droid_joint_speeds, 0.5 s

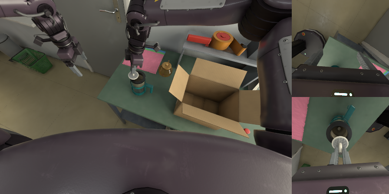R joints 110 3 -111 80 -61 29 67, 494 87 1004, -5 22 -98, -97 -26 0, 11. L joints -43 132 35 98 -69 26 45, 498 346 1022, 0 0 -100, 100 9 0, 102. Torso joints 740. Base. Camera 120 5 1431, 46 2 -89, 4 -100 0

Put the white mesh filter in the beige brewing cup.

[-0.01, 0.08, -0.03, 0.04, 0.01, -0.01, -0.05, 1.00, 0.00, 0.00, 0.00, 0.00, 0.00, 0.00, 0.00, 0.08, 0.000, 0.000, 0.000, 0.000]
